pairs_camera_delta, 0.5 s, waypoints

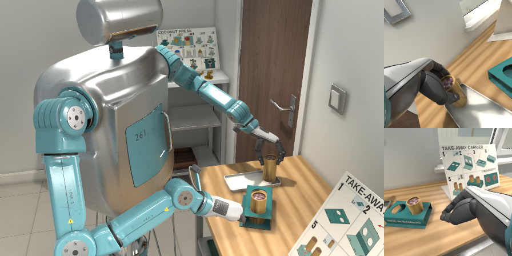R 125 251 1113, 29 39 87, 90 19 -39, 0, tips 16 38 125, 17 50 125, 6 44 74. L 294 126 1438, 12 98 17, -97 8 23, 41, tips 16 -18 124, 22 -74 125, 3 -75 125. Base. Camera 843, -1 -89 -45

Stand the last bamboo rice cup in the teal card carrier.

R: position x=+0 y=+0 z=+0 thumb thumb_x=-1 thumb_y=+3 thumb_z=-1 index index_x=+0 index_y=+1 index_z=+0 middle middle_x=+0 middle_y=+0 middle_z=-1 | L: position x=-4 y=-43 z=-31 rotation rx=+0.0 ry=+1.0 rz=+0.3 grip=-15 thumb thumb_x=+0 thumb_y=-22 thumb_z=-5 index index_x=-2 index_y=+12 index_z=-2 middle middle_x=+1 middle_y=+11 middle_z=-3 | base forward=+0 left=+0 turn_left=+0.0
